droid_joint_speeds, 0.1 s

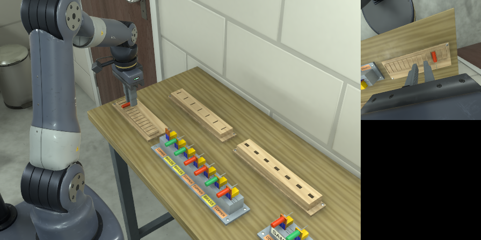R joints -33 28 91 0 62 38, 415 232 66, 0 0 -100, 8 100 0, 17. Torso joints 463. Base. Camera -112 -703 827, 47 62 -62, 77 -63 -4

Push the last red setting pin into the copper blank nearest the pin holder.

[-0.18, 0.26, -0.22, 0.00, -0.04, 0.18, 0.85, 0.000, 0.000, 0.000, 0.00]
